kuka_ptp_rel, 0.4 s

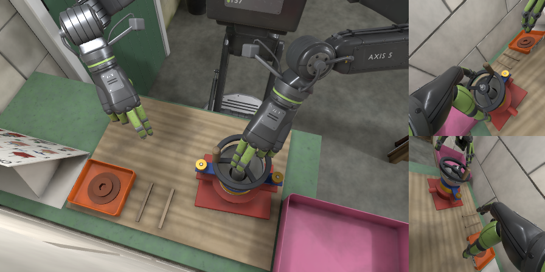R joints 60 48 -37 105 77 -85 -2, 503 -204 253, 1 1 -100, 71 71 1, 96, tips 15 -12 123, 24 106 124, 6 106 125, -10 41 67, -21 40 59. L joints 103 40 -95 108 71 -64 59, 515 80 258, -1 -7 -100, -95 30 -2, 96, tips 16 12 123, 23 -105 124, 6 -107 126, -10 -41 63, -22 -40 57. Torso joints 453. Base. Camera 778 65 787, -43 -15 -89, -27 96 -3

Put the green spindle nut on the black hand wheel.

L: PTP_REL {A1 0.24, A2 0.30, A3 0.22, A4 0.29, A5 0.59, A6 -0.08, A7 -0.64}
L: GRIP(84.9)
L: SET_thumb({thumb_x -1.0, thumb_y -18.8, thumb_z 2.1})
L: SET_index({index_x 0.1, index_y 13.5, index_z 0.7})
L: SET_middle({middle_x 0.1, middle_y 12.4, middle_z 0.6})
L: SET_ring({ring_x 0.0, ring_y 0.1, ring_z 1.2})
L: SET_little({little_x 0.7, little_y 1.0, little_z 1.5})
